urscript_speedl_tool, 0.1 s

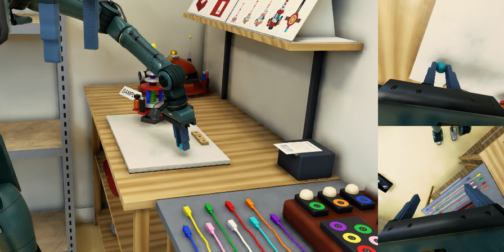R -159 97 614, 0 100 0, 20 0 98, 110. L 2 462 1194, 18 98 11, -54 0 84, 23. Base. Camera 1273, 1 32 95, 100 -4 0

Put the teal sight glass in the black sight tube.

speedl(in_tool([0.000, 0.000, 0.000, 0.00, 0.00, 0.00]), a=5) # right
rq_move(0) # right
speedl(in_tool([-0.027, 0.210, -0.082, 0.00, 0.00, 0.00]), a=5) # left
rq_move(221) # left
set_base([0.000, 0.000, 0.00])
